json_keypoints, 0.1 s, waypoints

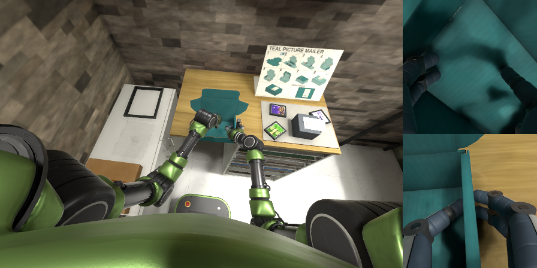R 572 -126 24, 78 -2 -63, 2 -100 6, 6, tips 0 -12 144, 12 11 145, -12 11 145. L 539 17 20, 14 14 -98, 65 -76 -2, 79, tips 0 50 145, 12 -47 147, -12 -46 145. Base. Camera 88 8 816, 46 6 -89, 13 -99 0
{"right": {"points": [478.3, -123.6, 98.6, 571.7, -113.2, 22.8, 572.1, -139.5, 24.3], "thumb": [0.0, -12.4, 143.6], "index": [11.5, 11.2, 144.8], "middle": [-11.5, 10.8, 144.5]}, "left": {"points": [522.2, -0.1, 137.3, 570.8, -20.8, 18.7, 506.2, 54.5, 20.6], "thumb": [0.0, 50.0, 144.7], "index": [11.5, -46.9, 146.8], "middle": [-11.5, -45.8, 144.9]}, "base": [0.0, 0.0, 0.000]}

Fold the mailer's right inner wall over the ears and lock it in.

{"right": {"points": [476.2, -121.1, 83.8, 573.3, -115.3, 12.8, 573.4, -135.3, 14.1], "thumb": [0.0, 3.3, 136.6], "index": [11.5, 1.3, 140.9], "middle": [-11.5, 0.7, 140.7]}, "left": {"points": [520.7, 1.7, 140.5, 567.4, -18.0, 21.2, 503.9, 57.2, 24.5], "thumb": [0.0, 47.9, 145.9], "index": [11.5, -46.7, 146.8], "middle": [-11.5, -47.5, 146.4]}, "base": [0.0, -0.3, 0.000]}
